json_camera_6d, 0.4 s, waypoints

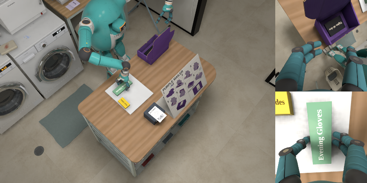R -120 -44 1935, -14 60 78, -70 -62 35, 63, tips 0 -41 146, 12 39 147, -12 39 147. L 239 -592 2036, -9 82 56, -96 9 -28, 68, tips 0 80 144, 12 -7 145, -12 -4 143. Base. Camera 2575, -4 -48 -87
{"right": {"position": [-0.120, -0.044, 1.935], "rotation": [-0.699, 0.502, -0.509, -0.702, -0.618, 0.354], "gripper": 0.063, "thumb": [0.000, -0.041, 0.146], "index": [0.012, 0.039, 0.147], "middle": [-0.012, 0.039, 0.147]}, "left": {"position": [0.239, -0.592, 2.036], "rotation": [0.283, 0.560, -0.779, -0.955, 0.090, -0.283], "gripper": 0.068, "thumb": [0.000, 0.080, 0.144], "index": [0.012, -0.007, 0.145], "middle": [-0.012, -0.004, 0.143]}, "base": [0.000, 0.000, 0.000]}

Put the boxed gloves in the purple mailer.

{"right": {"position": [-0.120, -0.044, 1.935], "rotation": [-0.699, 0.502, -0.509, -0.702, -0.618, 0.354], "gripper": 0.039, "thumb": [0.000, -0.024, 0.143], "index": [0.012, 0.027, 0.146], "middle": [-0.012, 0.027, 0.146]}, "left": {"position": [0.239, -0.592, 2.036], "rotation": [0.283, 0.560, -0.779, -0.955, 0.090, -0.283], "gripper": 0.068, "thumb": [0.000, 0.080, 0.144], "index": [0.012, -0.007, 0.145], "middle": [-0.012, -0.004, 0.144]}, "base": [0.000, 0.000, 0.000]}
